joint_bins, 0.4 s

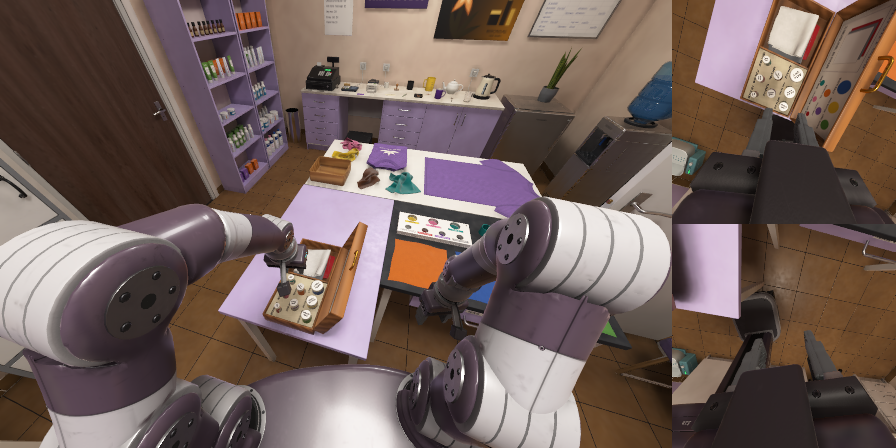R joints 26 -4 28 133 0 23 -27, 260 -286 1048, 0 0 -100, 3 -100 0, 56. L joints -19 -5 21 119 -8 28 18, 389 91 1137, 29 -3 -96, -13 -99 -1, 33. Torso joints 794. Base. Camera 22 -6 1673, 70 -4 -71, -6 -100 0

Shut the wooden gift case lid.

128 128 128 128 128 128 128 152 91 151 131 100 95 127 174 90 128 128 128 128
